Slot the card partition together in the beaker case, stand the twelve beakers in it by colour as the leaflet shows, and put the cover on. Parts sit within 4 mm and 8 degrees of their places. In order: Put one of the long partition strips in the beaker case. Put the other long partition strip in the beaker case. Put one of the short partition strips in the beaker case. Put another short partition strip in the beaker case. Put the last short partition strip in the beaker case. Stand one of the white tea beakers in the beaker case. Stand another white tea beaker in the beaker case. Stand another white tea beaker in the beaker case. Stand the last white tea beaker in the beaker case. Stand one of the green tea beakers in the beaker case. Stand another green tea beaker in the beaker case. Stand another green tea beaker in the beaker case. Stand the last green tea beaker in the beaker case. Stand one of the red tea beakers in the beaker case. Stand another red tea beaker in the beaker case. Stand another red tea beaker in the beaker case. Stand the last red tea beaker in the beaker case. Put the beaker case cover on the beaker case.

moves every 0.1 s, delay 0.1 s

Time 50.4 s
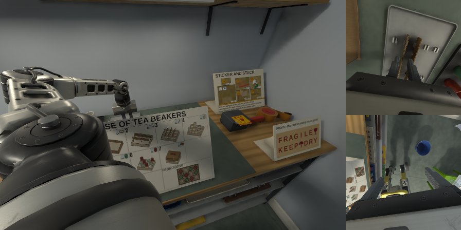C536 R591533242500600500562500421110e596491171 L438613385500600500405500469022e410533323 E552536

hold
hold
L498505506
L497510511
L496518515
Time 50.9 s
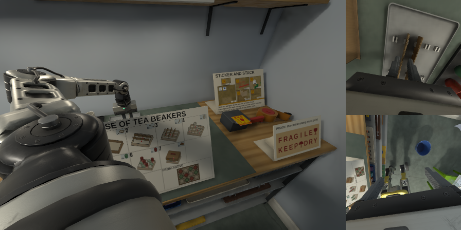C536 R591533242500600500562500421110e596491171 L438614387500600500405500469022e411533324 E552536

L495523516
L496520511
L498513505
L499506502
hold
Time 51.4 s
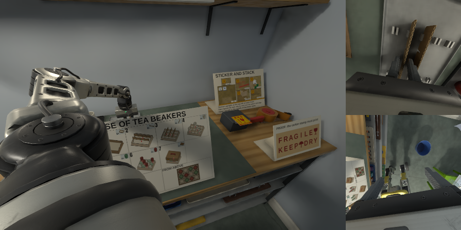C536 R591533242500600500562500421110e596491171 L436623392500600500405500469022e418534331 E552536

hold
hold
L500500500500500501478
hold
L500500500500500500500
hold
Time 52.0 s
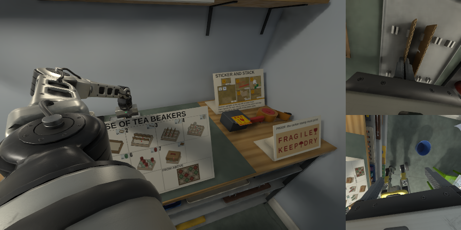C536 R591533242500600500562500421110e596491171 L436624392500600500405500469002e418534331 E552536

hold
hold
L500492500
L500483499
L501469499
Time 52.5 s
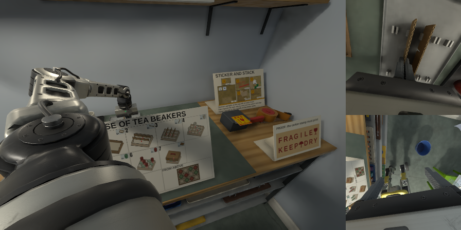C536 R591533242500600500562500421110e596491171 L436621392500600500405500469002e418534330 E552536

L503459500
L515458501
L529464502499500500500
L544479504499501500500
L553493504499501500500
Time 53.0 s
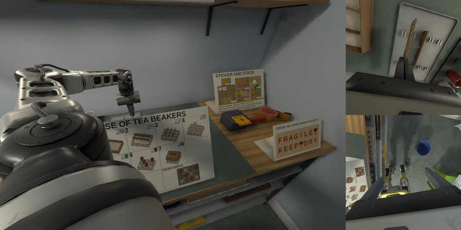C536 R591533242500600500562500421110e596491171 L444602393500600500405500469002e415533328 E552536

L557500504499501500500
L557501504499501499500
L557501504499501499500
Re500500500 L557500504e537500521
L557500504499501500500
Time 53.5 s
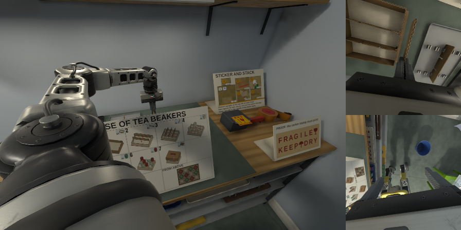C536 R591533242500600500562500421110e596491171 L474602395500600498404500471002e429534339 E552536

L557499505499501499500
L555501503
L553502503499500499500
L543509503
L529517502500501500500
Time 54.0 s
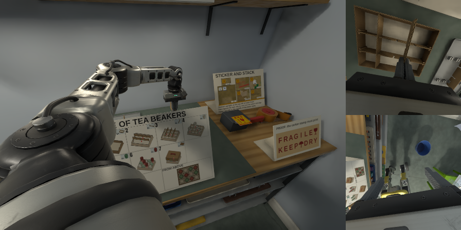C536 R591533242500600500562500421110e596491171 L503603397501600495404500472002e452535347 E552536

L514518501
L504514501
L500508501
hold
hold
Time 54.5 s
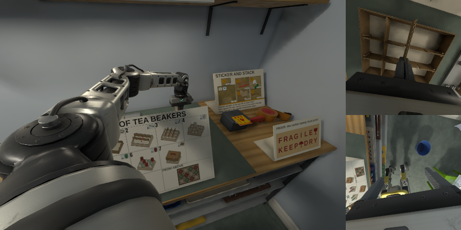C536 R591533242500600500562500421110e596491171 L509610398501600495404500473002e460538349 E552536

hold
L499502500
L499504500
L500506500
L500506500
L500505502
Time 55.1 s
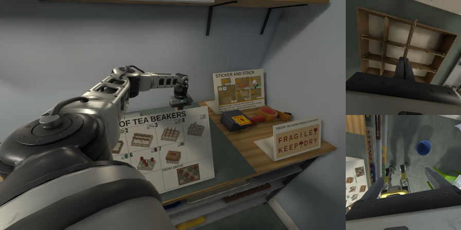C536 R591533242500600500562500421110e596491171 L509611398501600495404500473002e461539349 E552536

L499503503
L500503502501500500500
L500504500503500501500
L500505499503500501500
L500505499502500500500
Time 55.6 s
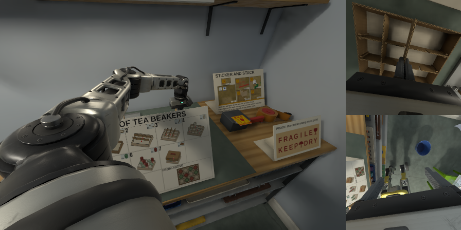C536 R591533242500600500562500421110e596491171 L509613398500600498404500473002e461539349 E552536

L500504500502500500500
hold
hold
hold
L500503500
L500507500
